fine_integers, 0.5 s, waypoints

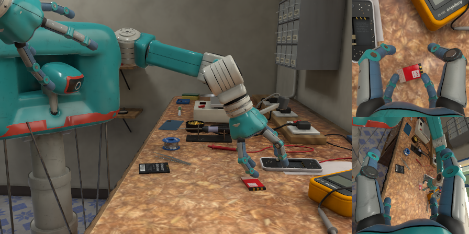R 400 -81 304, -35 79 -50, 90 44 7, 126, tips 0 -73 123, 72 0 123, 0 72 123, -72 0 123. L 599 282 54, 35 31 -89, 94 -10 33, 78, tips 0 49 123, 43 0 123, 0 -43 123, -41 0 123. Camera 990 -296 308, -75 62 -22, 64 77 -1
39997,-8118,30384,-11186,-18772,-7334,12610,0,-7254,12323,7236,0,12329,0,7236,12329,-7236,0,12329,59898,28217,5417,21974,20913,7429,7777,0,4853,12345,4270,0,12322,0,-4264,12314,-4128,0,12314

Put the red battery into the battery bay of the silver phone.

39983,-8115,30384,-11185,-18782,-7341,12610,0,-7253,12323,7235,0,12329,0,7235,12329,-7235,0,12329,60384,27509,5396,24787,16059,7046,6310,0,4017,12343,3774,0,12324,0,-3769,12317,-3743,0,12317
